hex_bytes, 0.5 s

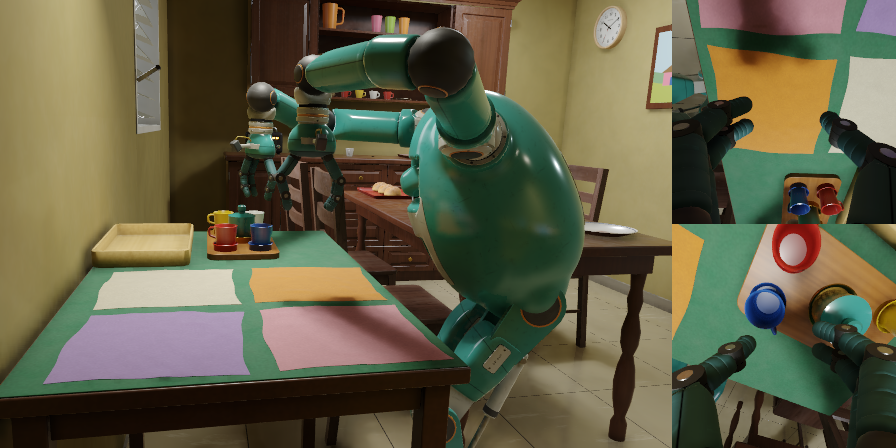R -187 169 1381, -1 100 1, -71 -2 71, 52, tips 0 -35 146, 12 34 146, -12 34 147. L -44 142 1039, 0 100 0, -98 0 -22, 63, tips 0 43 146, 12 -37 147, -12 -37 147. Base. Camera 1105, 1 17 98, 100 -4 0

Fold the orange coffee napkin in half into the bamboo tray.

84F4B58237FC80040D94680080080080080080080080080082F7A68F67FB80082E9488007DB7F3800806801800806801800800800
